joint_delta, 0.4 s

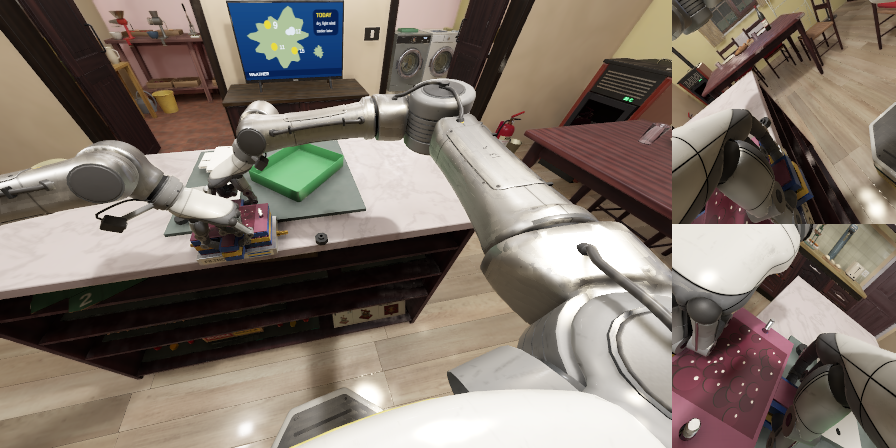R joints 90 37 -79 96 100 -47 -7, 638 80 68, 0 0 -100, 15 99 0, 19, tips 16 26 122, 17 74 123, 7 48 68, -11 46 60. L joints 77 65 -68 126 110 -54 -27, 505 97 69, -1 -1 -100, 14 99 -1, 20, tips 16 -25 122, 18 -75 123, 7 -48 68, -11 -46 60. Torso joints 626. Base. Head -19 46. Camera 134 -25 466, 66 -22 -72, -32 -95 0

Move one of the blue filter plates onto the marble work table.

R537510521492542467488485t503532488i506470485m500500500r500500500 L534510534492545470512485t501489497i502511496m500500500r500499500 B500500500 E500500
